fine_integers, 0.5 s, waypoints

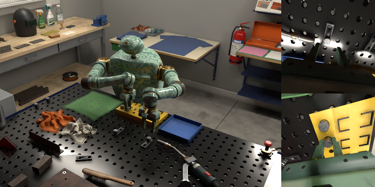R 440 67 55, 0 0 -100, -97 26 0, 25. L 673 280 96, 0 -1 -100, -27 -96 1, 50. Base. Camera 1964 664 1026, -84 -28 -47, -32 95 1
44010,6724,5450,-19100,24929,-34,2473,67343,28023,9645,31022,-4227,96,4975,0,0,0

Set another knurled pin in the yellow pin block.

44010,6724,5250,-19111,25030,-26,1185,67236,27965,9601,31074,-4093,43,4975,18,61,0
